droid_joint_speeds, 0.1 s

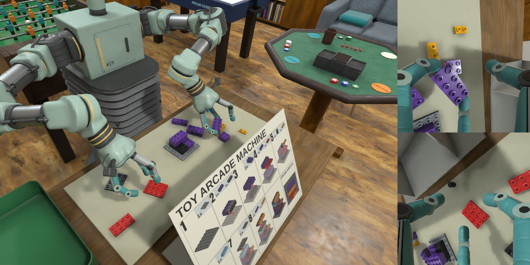R joints 95 57 -86 96 -118 76 -4, 624 -298 115, 53 24 -82, -74 -33 -58, 63, tips 0 -39 147, 34 20 147, -34 20 147. L joints 105 9 -106 89 -145 110 76, 613 58 91, 51 31 -80, 69 41 60, 72, tips 0 43 146, 39 -22 147, -38 -22 147. Torso joints 244. Base. Camera 957 -500 656, -45 56 -69, 75 66 5

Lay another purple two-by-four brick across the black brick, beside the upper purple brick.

[0.00, 0.00, 0.00, 0.00, 0.00, 0.00, 0.00, 0.55, 0.000, 0.000, 0.000, 0.000, 0.000, 0.000, 0.000, 0.000, 0.000, 0.00, -0.12, 0.13, 0.19, 0.02, -0.25, -0.21, 0.60, 0.000, 0.000, 0.000, 0.000, 0.000, 0.000, 0.000, 0.000, 0.000, 0.000, 0.000, 0.000, 0.00]
